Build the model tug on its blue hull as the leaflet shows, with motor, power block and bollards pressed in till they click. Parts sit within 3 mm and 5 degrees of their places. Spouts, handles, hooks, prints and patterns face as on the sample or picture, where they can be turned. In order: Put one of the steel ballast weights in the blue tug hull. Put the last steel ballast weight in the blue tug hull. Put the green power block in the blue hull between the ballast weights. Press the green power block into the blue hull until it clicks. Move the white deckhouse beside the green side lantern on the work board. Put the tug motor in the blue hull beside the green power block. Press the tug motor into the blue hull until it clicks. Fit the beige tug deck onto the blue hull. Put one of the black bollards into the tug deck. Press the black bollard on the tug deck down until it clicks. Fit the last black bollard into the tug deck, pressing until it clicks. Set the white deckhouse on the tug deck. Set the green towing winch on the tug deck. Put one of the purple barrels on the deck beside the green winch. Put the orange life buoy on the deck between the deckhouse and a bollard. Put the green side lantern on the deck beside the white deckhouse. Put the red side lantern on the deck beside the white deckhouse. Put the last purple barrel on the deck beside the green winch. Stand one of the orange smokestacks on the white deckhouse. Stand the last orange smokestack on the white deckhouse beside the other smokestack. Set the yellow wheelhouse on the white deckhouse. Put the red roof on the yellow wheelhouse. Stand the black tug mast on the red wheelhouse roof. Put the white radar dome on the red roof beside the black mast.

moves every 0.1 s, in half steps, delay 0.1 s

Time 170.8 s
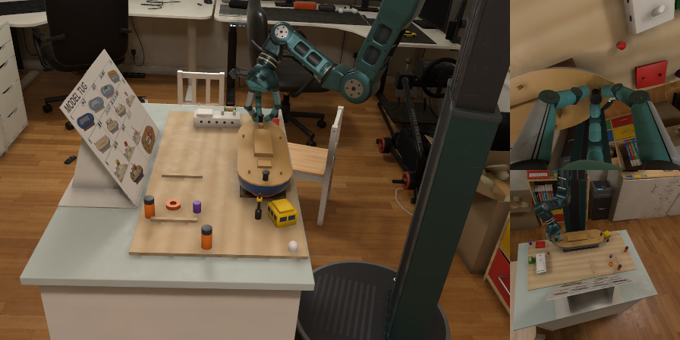C530 R512655592502600501575498567025t500480651i519511652m482510652e577617569

Rt500499501
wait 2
R502492500t500496500i503502500m497502500
R500480500t500491500i508505500m492505500
R496466504t500486500i512507500m488507500
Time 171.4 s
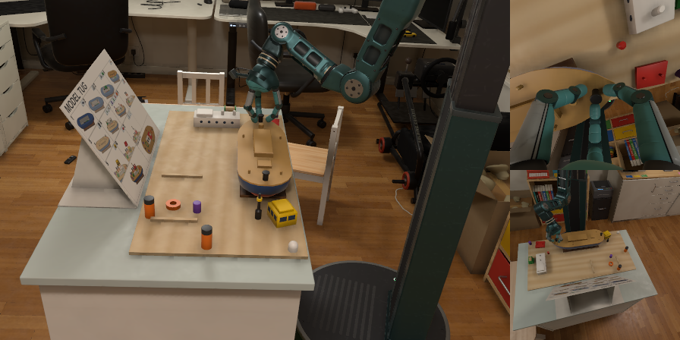C530 R512654592502600501575498567031t500476653i521512652m479512652e577617569

R489460507t500483500i515509500m485509500
R474464518500504500500t500483500i515509500m485509500
R459478528500506500500
R442496541498508500500
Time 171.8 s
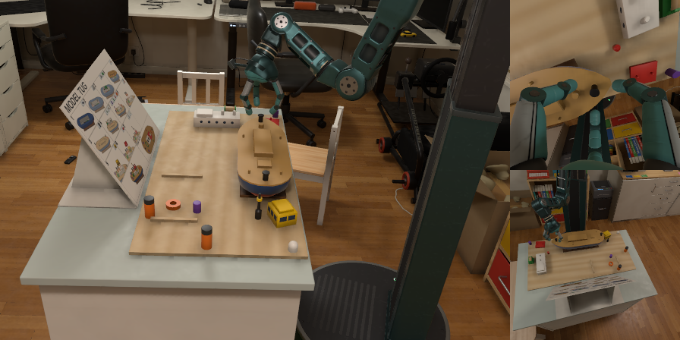C530 R510647593502600501575498566067t500457653i536521652m464521653e573615572

R427510552498510502500
R419520557500510502500
R416524559500512502500
R419528555500512502500
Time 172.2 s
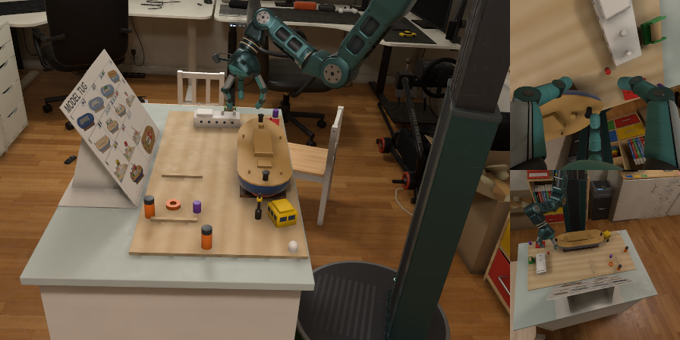C530 R496648603502600500579499561080t500452653i542524652m458524652e562610579

R427530552502510502500
R442534541502508502500
R457534528
R476530516
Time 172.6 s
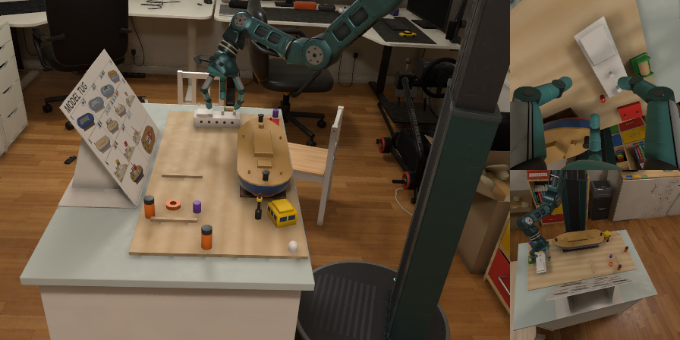C530 R481654613502600499583499555080t500452653i542524652m458524652e550600587

R491522507502502502500
hold
hold
hold
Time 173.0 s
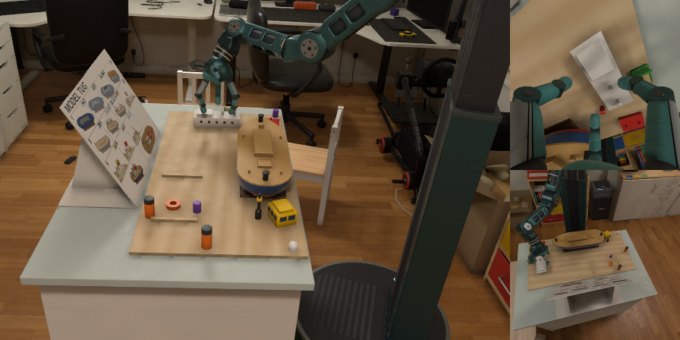C530 R478659615501600500584499554080t500452653i542524652m458524652e548598589

R500502498
Rt500511500i510506500m510494500
Rt500519500i517510500m515491500
R500500500m515492500
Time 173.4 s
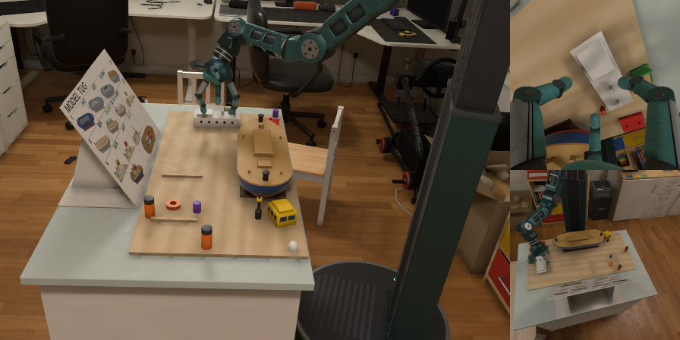C530 R478659615501600500584500554079t500454653i544525652m460523652e548598588

Ri510506500
hold
hold
hold
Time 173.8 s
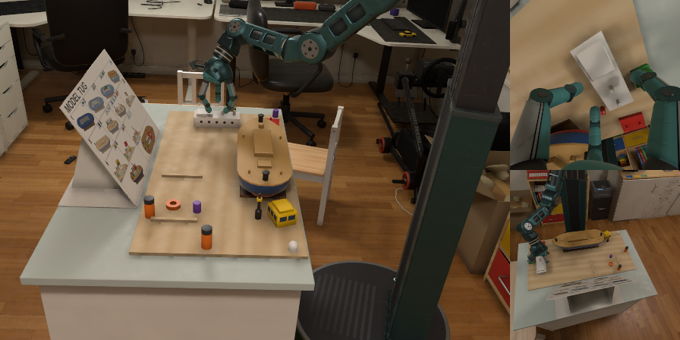C530 R478659615501600500584499554069t500471653i560534653m474515652e548598589

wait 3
R500506500
R500514502
R500526502500500502500
R498534502
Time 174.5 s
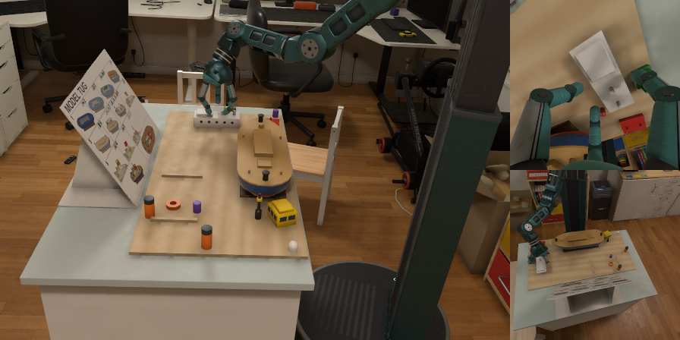C530 R478661615501600500584500554069t500471653i560534653m475515652e548598589

R500538500
R498534500
R500526500
R500516500
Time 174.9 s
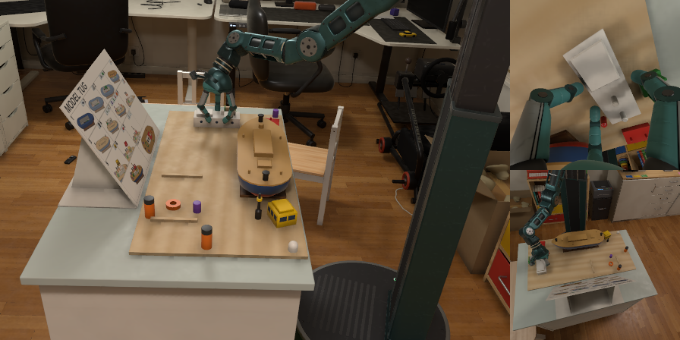C530 R478668616500600500584500554069t500471653i560534653m475515652e547597589

hold
R500502500
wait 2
Ri492495500
Ri486492501
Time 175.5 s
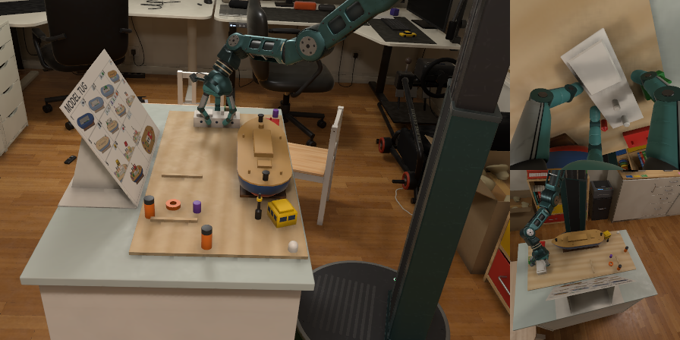C530 R478670616500600500584500554069t500471653i560534653m475515652e546596590

Ri486492501
Ri487492500
R500500500i487492499
Ri487492499
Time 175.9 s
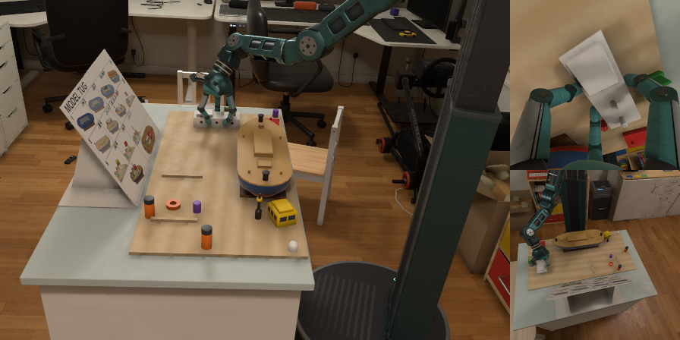C530 R478670616500600500584500554061t500470653i549528653m474515653e546596590

Rt500501499i487492499m501499500
Rt500502499m502499500
Rt500503499
Rm503498499
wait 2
R500488500
R500472500
R498454502502496500500
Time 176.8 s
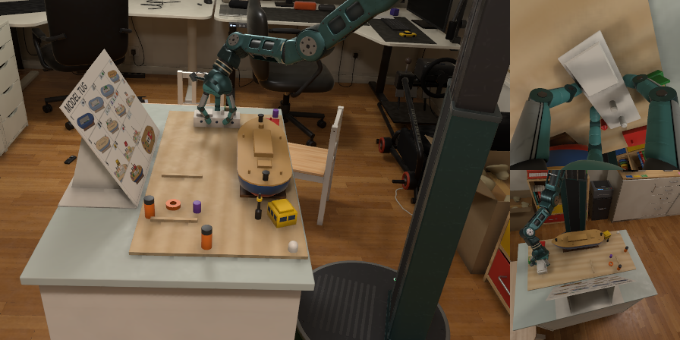C530 R478668616500600500584500554060t500470652i548528653m474515653e547596590

R496444502506492503500
R491450505516480505500
R487466507528466507500
R479478508539452508500
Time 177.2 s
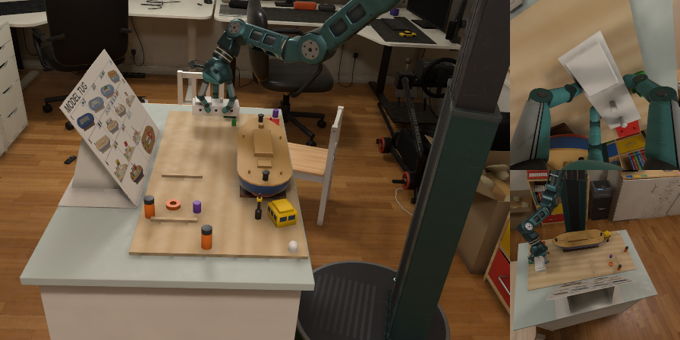C530 R477659617497600507579498562060t500470652i548528653m474515653e548598588

R471480505543444510500
R468478503545440510500
R468478499545440510500
R466476493543440508500
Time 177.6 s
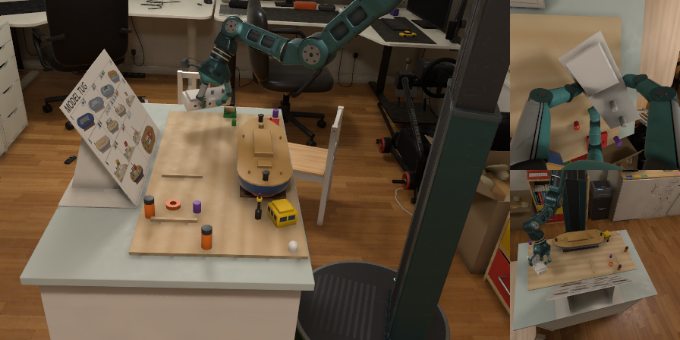C530 R470654619482592533550479584060t500470652i548528653m474515653e548600583

R465474487541440508500
R464470481541440508500
R464470475542438506500
R465468469542438506500
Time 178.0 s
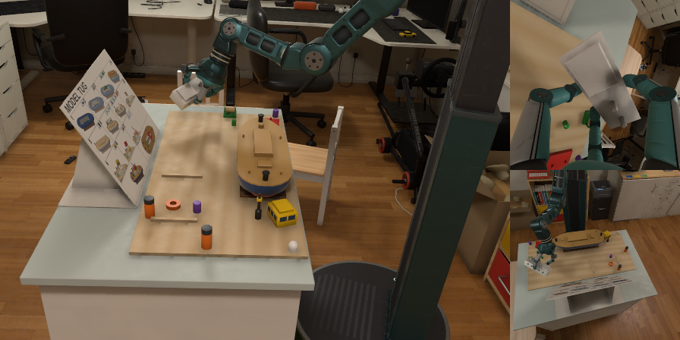C530 R463648616459578547514455588060t500470652i548528653m474515653e548602578

R465468461542436504500
R470470453540436504500
R473468447540436504500
R477472442540436502500
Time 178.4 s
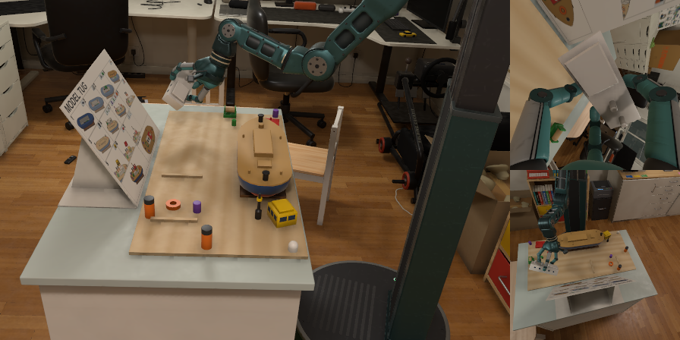C530 R455641607436563543478431569060t500470652i548528653m474515653e549604574

R481472440540436500500
R486476436538436497500
R492478431538436497500
R498482430539436495500
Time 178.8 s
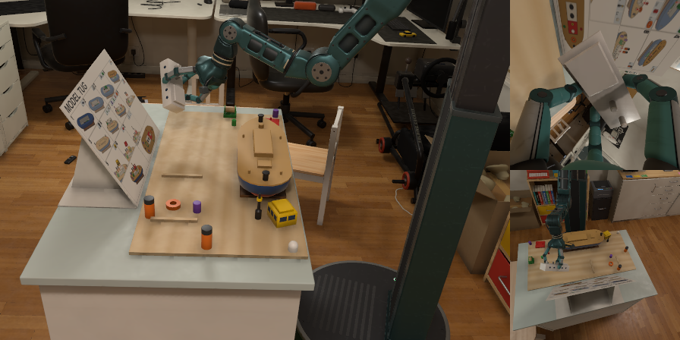C530 R451636594420554526454417531060t500470652i548528653m474515653e551606569

R504484428539436495500
R513490427537436493500
R519494427537436491500
R524494430539436489500
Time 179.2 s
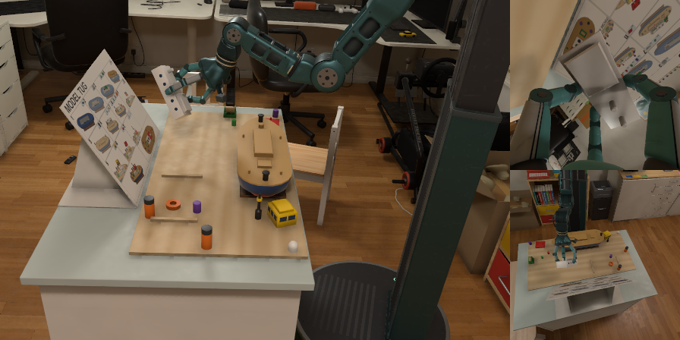C530 R453633579415553503447416485060t500470652i548528653m474515653e554608565

R532498433539436487500
R540502437537438485500
R545502442537438485500
R551504446538436483500
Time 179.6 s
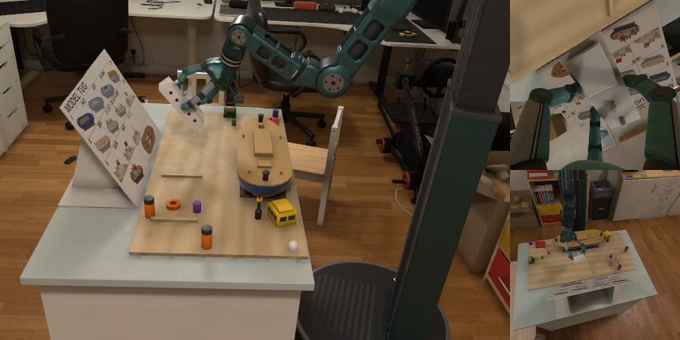C530 R460633565424563482457431442060t500470652i548528653m474515653e556610560

R557506451538436481500
R564506460538438479500
R570508464538440477500
R573506472538440477500
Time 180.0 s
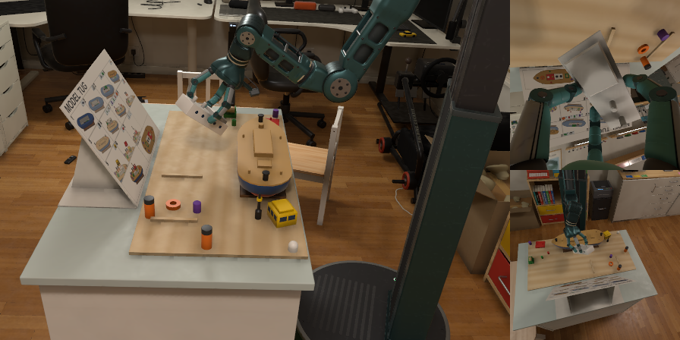C530 R473635555445578472482456412060t500470652i548528653m474515653e560612557

R576504479538440475500
R581500489539440471500
R581498495539442469500
R582498503537446469500
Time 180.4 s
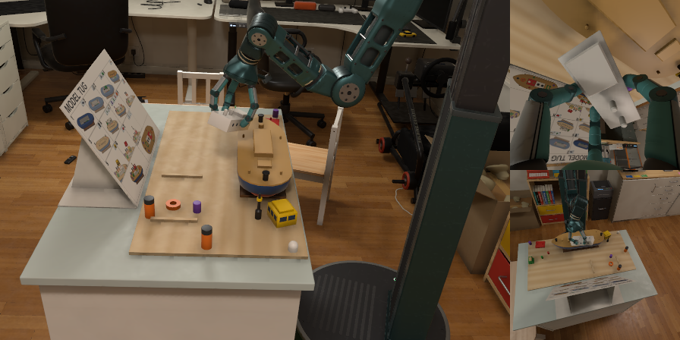C530 R489636551472593478517482403060t500470652i548528653m474515653e564614554

R578498507535450471500
R567504510530456475500
R553514511524466478500
R533534509515480485500
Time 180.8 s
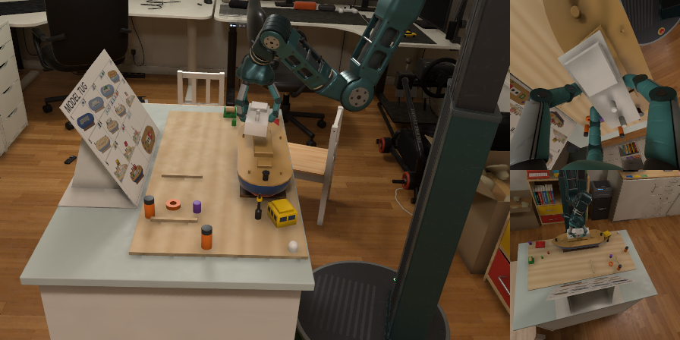C530 R505636553495600496546498411060t500470652i548528653m474515653e569615552

R516548503507490493500
R506546501
R500530500
R500516500
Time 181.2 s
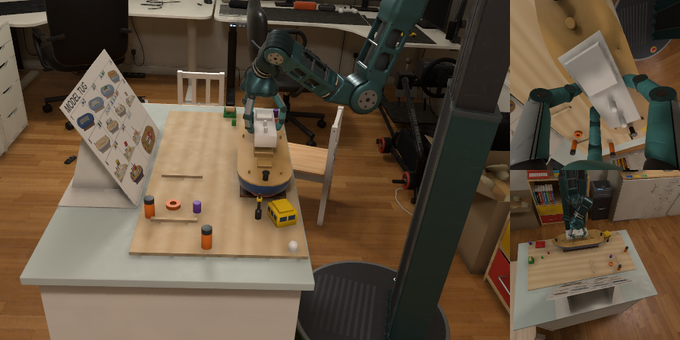C530 R508645554500600500552500415060t500470652i548528653m474515653e574617552

hold
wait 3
R500500500
R500504498
R500508498
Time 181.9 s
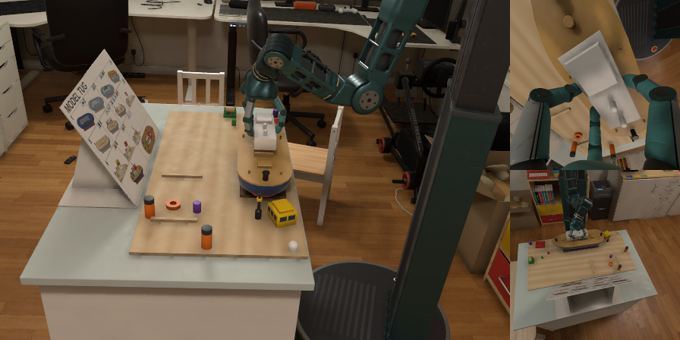C530 R508646554500600500552500415060t500470652i548528653m474515653e576617552

R500512498
R500512500
R500512500
R500512500
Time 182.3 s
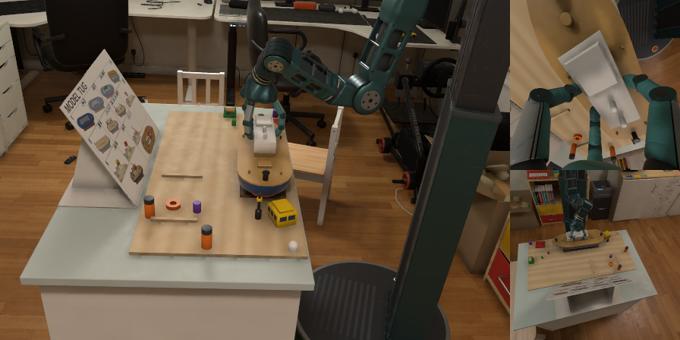C530 R508649554500600500552500415060t500470652i548528653m474515653e576617553

R502512500
R502512500
R500512500
R500510500
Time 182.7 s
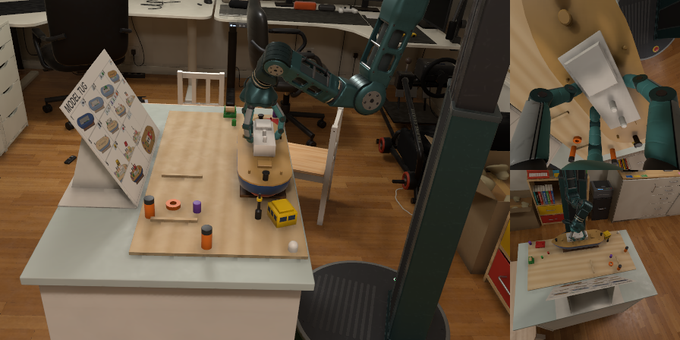C530 R508651554500600500552500415060t500470652i548528653m474515653e577618553

R500506500
hold
hold
Rt500488500i510506500m492505500
Rt500489499i513508499
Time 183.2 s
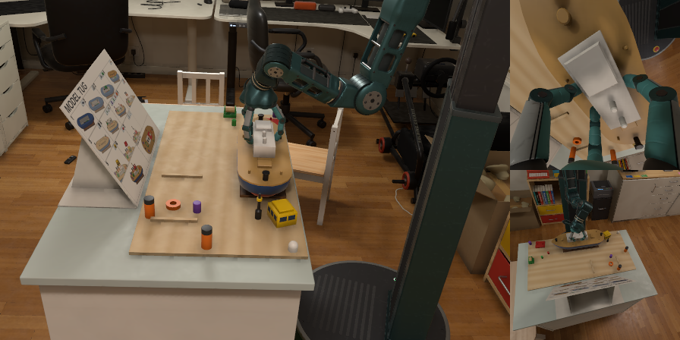C530 R508652554500600500552500415060t500471652i548528653m474515652e577618553

Rt500489499i514508498m492505500
Rt500495500i505503499m494503500
Rt500500501i497499500m498501500
R500500500t500502501i495497501m501500500
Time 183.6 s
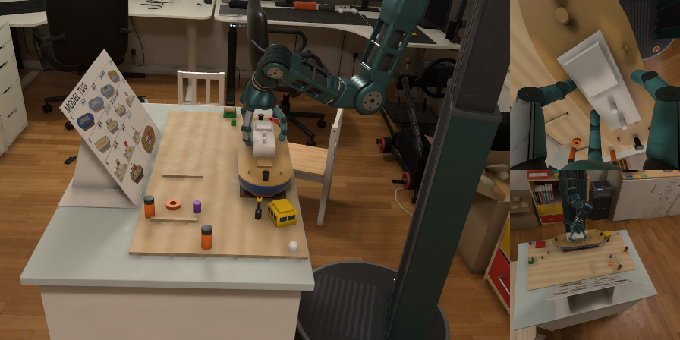C530 R508652554500600500552500415084t500458652i561535652m466520652e578618553

Rt500503500
Rt500502500
Ri498499500
hold
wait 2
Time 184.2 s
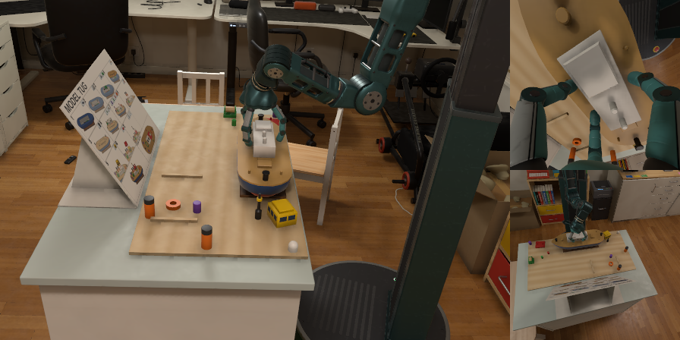C530 R508652554500600500552500415077t500461652i555532653m466519652e578618553

R500490500
R500476500
R500460500
R500454500
R500460500
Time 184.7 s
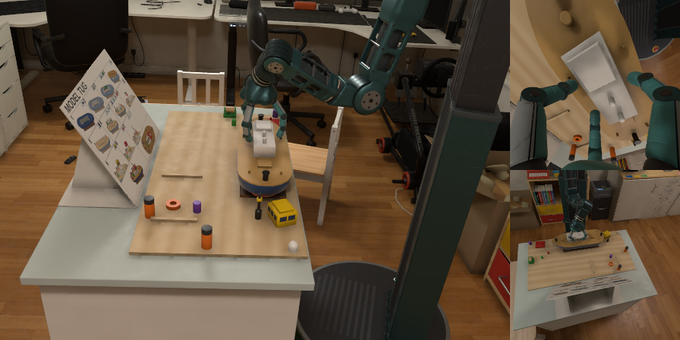C530 R508648554500600500552500415077t500461652i555532653m467519652e576617552

R500472500
hold
hold
R500500500
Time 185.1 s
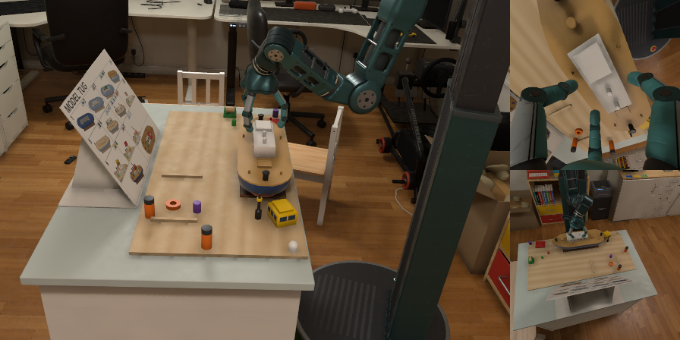C530 R508642554500600500552500415077t500461652i555532653m467519652e574617552

hold
R500498502t500503500i499499500m502499500
R499492506t500504500i494496500m503498500
R497484514500502500500i490495500
R493480537500508500500i490495500
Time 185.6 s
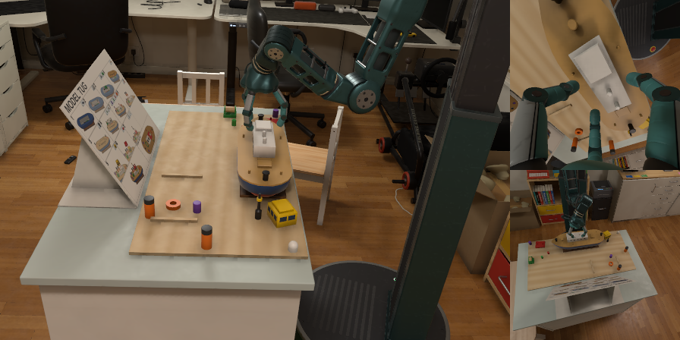C530 R508641555500600500552500415071t500464652i552530653m468518652e573617552

R488482563500516500500i490494500
R486490583500526500500i490494500
R486498593500534500500i490494500
R485504597500538500500i489494500
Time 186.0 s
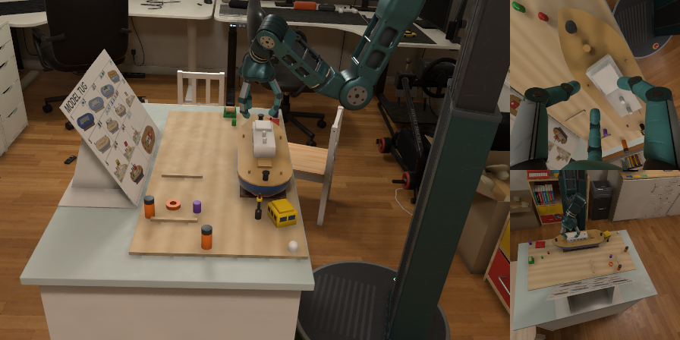C530 R506638568500600500540500408061t500465652i539523653m469518652e569616555

R483506595500538500500t500504499i496498499m505497499
R483506595502538500500t500511497i489494496m515492495
R483506595502540500500t500500501i498499499m501500500
R485506597502540500500t500496501i499499501m495503501
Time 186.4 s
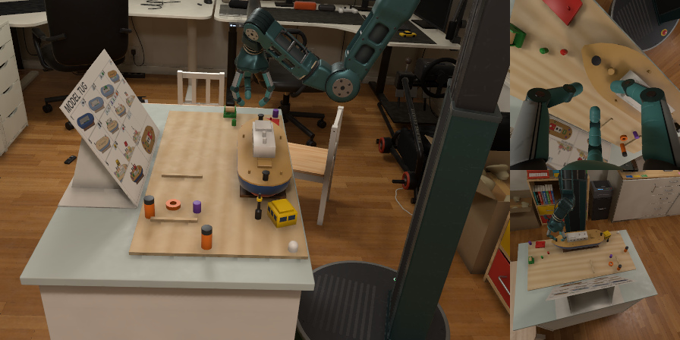C530 R503639588500600499514499401042t500472651i529517651m478513650e563613561

R483504597502538500500
R483504597502538500500
R483506595502538500500t500499500
R485506595500538500500
